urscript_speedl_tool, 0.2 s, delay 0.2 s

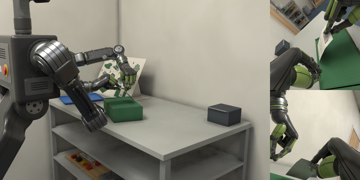R -85 281 1438, 84 47 29, 49 -87 -2, 0, tips 15 40 124, 17 51 125, 6 45 63, -11 43 56, -22 42 51. L -47 311 1551, 1 100 -2, -55 3 83, 0, tips 15 -41 124, 24 -50 125, 6 -50 125, -10 -41 60, -22 -40 55. Base. Camera 442, 0 20 98, 100 0 0

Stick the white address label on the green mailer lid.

speedl(in_tool([-0.002, 0.001, -0.001, -0.01, -0.01, 0.01]), a=5) # right
rq_move(255) # right
set_thumb([0.000, 0.000, 0.000]) # right
set_index([0.000, 0.000, 0.000]) # right
set_middle([0.000, 0.000, 0.000]) # right
set_ring([0.000, 0.000, 0.000]) # right
set_little([0.000, 0.000, 0.000]) # right
speedl(in_tool([0.000, 0.000, 0.000, 0.00, 0.00, 0.00]), a=5) # left
rq_move(255) # left
set_thumb([0.000, 0.000, 0.000]) # left
set_index([0.000, 0.000, 0.000]) # left
set_middle([0.000, 0.000, 0.000]) # left
set_ring([0.000, 0.000, 0.000]) # left
set_little([0.000, 0.000, 0.000]) # left
set_base([0.000, 0.000, 0.00])
